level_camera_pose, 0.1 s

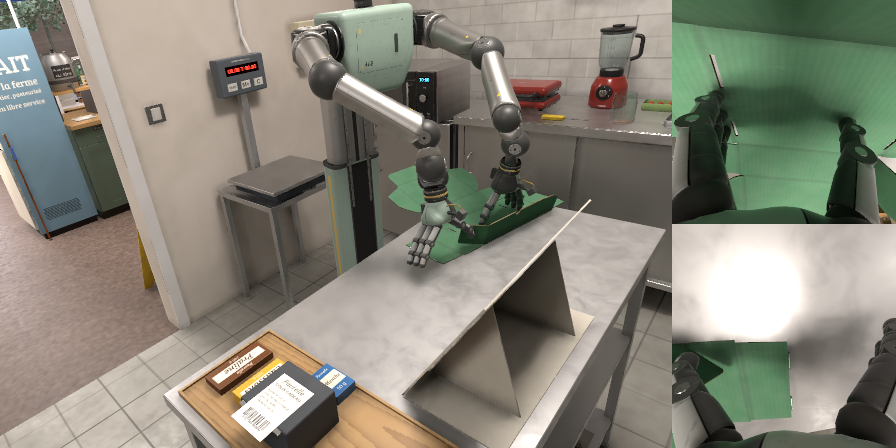R 222 617 1026, 12 98 -18, -82 -1 -57, 126, tips 0 -102 125, 23 102 129, 0 103 129, -23 102 129. L 440 636 1271, -9 98 19, -82 3 -56, 126, tips 0 76 145, 23 -73 147, 0 -74 147, -23 -74 147. Base. Camera 1516, -5 44 90, 99 11 0
R556654506512598482418499443126t500500500i500500500m500500500r500500500 L610659568491598519418503444126t500500500i500500500m500500500r500500500 B500500500

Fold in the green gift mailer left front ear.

R558654514512598482418500443126t500499499 L609661568488598518417500444126t500498501i500518505
